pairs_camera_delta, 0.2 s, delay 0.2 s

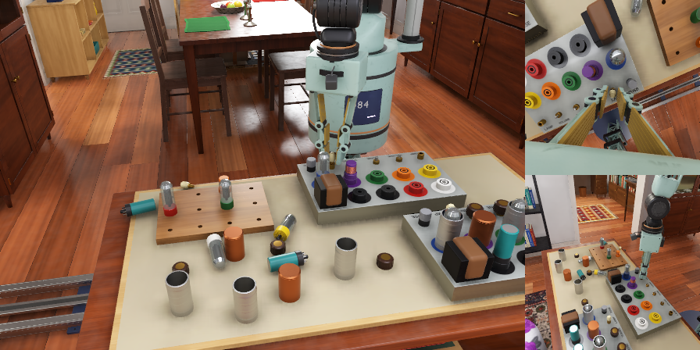R 170 -55 1090, 4 86 51, -91 -18 37, 25. Base. Camera 617, -3 -86 -52

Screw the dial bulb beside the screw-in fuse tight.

position x=+0 y=+0 z=+0 rotation rx=+0.0 ry=+0.1 rz=+0.1 grip=-15 | base forward=+0 left=+0 turn_left=+0.0
